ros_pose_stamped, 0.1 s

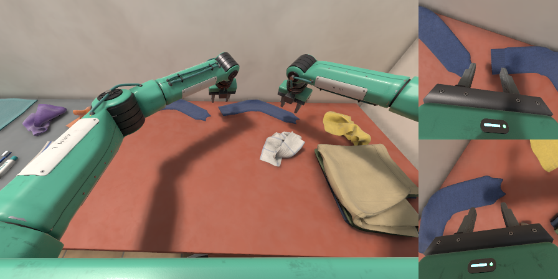R 736 -358 911, 25 -23 -94, -68 -73 0, 53. L 791 -51 914, 40 5 -91, 9 -100 -1, 53. Base. Head 0 48. Camera 135 -2 1370, 66 0 -75, 0 -100 0
right_pose: {position: {x: 0.7357, y: -0.3579, z: 0.9111}, orientation: {x: 0.917, y: -0.359, z: 0.163, w: 0.062}}
right_gripper: {position: 0.0535}
left_pose: {position: {x: 0.7914, y: -0.0507, z: 0.9135}, orientation: {x: -0.977, y: -0.045, z: -0.207, w: 0.015}}
left_gripper: {position: 0.0532}
base: {forward: 0.0000, left: 0.0000, turn_left: 0.000}
head: {pan: -0.001, tilt: 0.839}

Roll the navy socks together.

right_pose: {position: {x: 0.7532, y: -0.3736, z: 0.8966}, orientation: {x: 0.927, y: -0.326, z: 0.172, w: 0.062}}
left_pose: {position: {x: 0.8066, y: -0.0832, z: 0.8997}, orientation: {x: -0.970, y: -0.103, z: -0.218, w: 0.023}}
base: {forward: -0.0001, left: 0.0001, turn_left: 0.001}
head: {pan: -0.003, tilt: 0.839}
